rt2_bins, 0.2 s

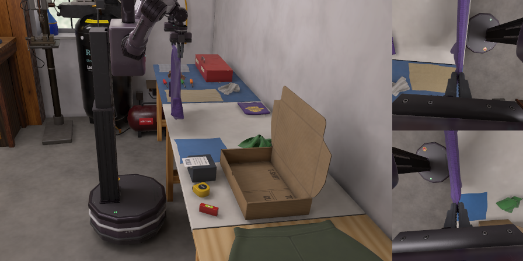R 316 -157 444, -1 0 -100, 100 -1 -1, 4. L 317 143 444, 0 0 -100, -100 1 0, 4. Base. Camera 45 -2005 902, 18 88 -43, 98 -18 4

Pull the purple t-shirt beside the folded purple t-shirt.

0 128 128 128 128 128 128 251 128 128 128 128 128 128 250 128 128 128
